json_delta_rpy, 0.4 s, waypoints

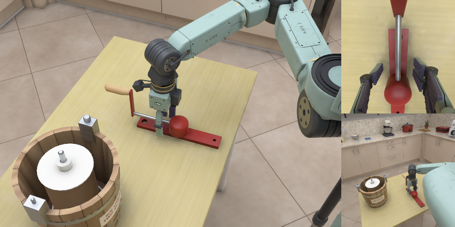R 624 43 32, 0 0 -100, 23 -97 0, 66. Base. Camera 222 649 887, 35 -56 -75, -85 -53 0

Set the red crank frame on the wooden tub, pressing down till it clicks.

{"arm": {"position": {"x": -0.5, "y": -0.3, "z": -15.1}, "rotation": {"roll": 0.0, "pitch": -0.2, "yaw": 0.1}}, "base": {"forward": -0.7, "left": 0.2, "turn_left": 0.0}}
